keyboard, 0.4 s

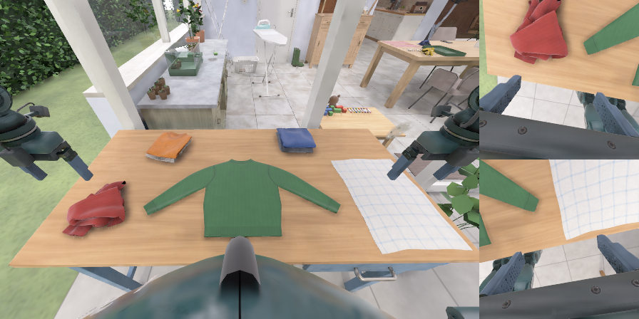R 450 342 292, 0 100 1, 100 0 0, 110. L -446 342 291, 0 100 0, 100 0 -1, 110. Base. Head 0 45. Camera 1435, 0 70 71, 100 0 0

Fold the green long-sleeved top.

R> f35 L> f35
